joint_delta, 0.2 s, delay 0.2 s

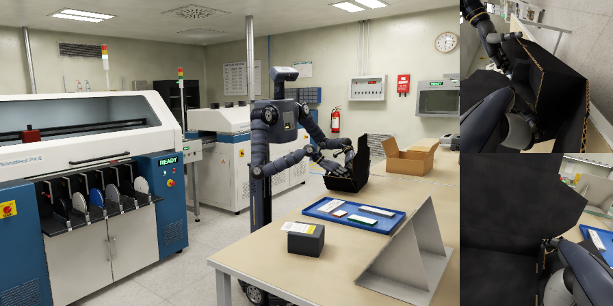R joints 6 21 -27 122 8 -68 53, 488 -84 921, 18 42 -89, 98 -14 13, 96, tips 16 -29 113, 20 120 115, 4 122 115, -13 123 111, -28 117 92. L joints 14 40 -31 115 50 -49 -65, 507 141 906, 65 1 -76, -3 100 0, 0, tips 15 -39 124, 21 -50 126, 5 -50 125, -12 -49 122, -28 -49 109. Torso joints 761. Base. Camera 1244 -1837 1428, -65 73 -19, 75 66 -3

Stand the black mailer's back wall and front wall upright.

R530497501458551484488500t499501500i501502499r500500501l500501498 L502498496488505501494500t504467483i497523489m500506497r500504498l500500500 B500500500
